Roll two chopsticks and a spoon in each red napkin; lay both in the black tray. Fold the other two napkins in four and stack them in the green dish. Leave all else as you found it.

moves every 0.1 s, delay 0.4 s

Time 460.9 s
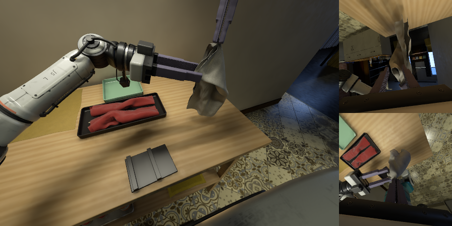C546 R530529338485591462593500464003e578487302 L523547335598522502498500600046e415552274 E480546

L499500500500500500460
L499500500500500500460
L500500500500500500460
hold
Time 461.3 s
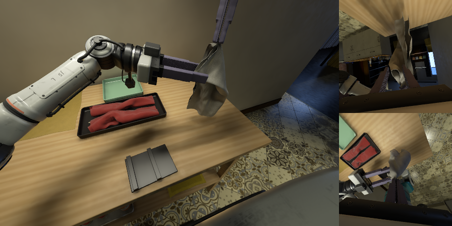C546 R530528338485591462593500464003e578487302 L525547335598522502498500600046e416552275 E480546

hold
L500500500500500500490
L500500500500500500495
hold
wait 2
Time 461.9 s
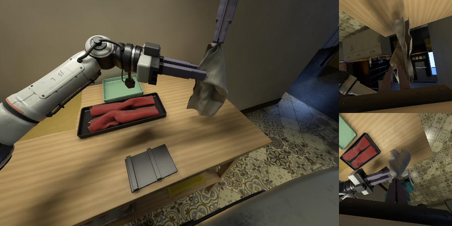C546 R530528338485591462593500464003e578487302 L525547335598522502498500600006e416552275 E480546

hold
hold
hold
hold
